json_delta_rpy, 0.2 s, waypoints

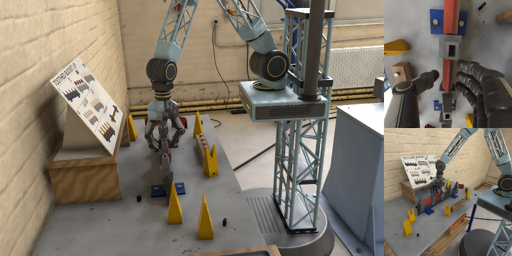R 524 325 129, 4 1 -100, 100 8 4, 40, tips 0 -33 176, 30 30 178, 0 30 178, -30 30 178. Camera 425 1503 660, -1 -93 -37, -100 2 -4

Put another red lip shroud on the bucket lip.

{"arm": {"position": {"x": 8.7, "y": -33.8, "z": 72.1}, "rotation": {"roll": 0.0, "pitch": 0.3, "yaw": -5.4}, "thumb": {"thumb_x": 0.0, "thumb_y": -0.8, "thumb_z": -0.1}, "index": {"index_x": 0.0, "index_y": 0.3, "index_z": -0.1}, "middle": {"middle_x": 0.0, "middle_y": 0.3, "middle_z": -0.1}, "ring": {"ring_x": 0.0, "ring_y": 0.3, "ring_z": -0.1}}}
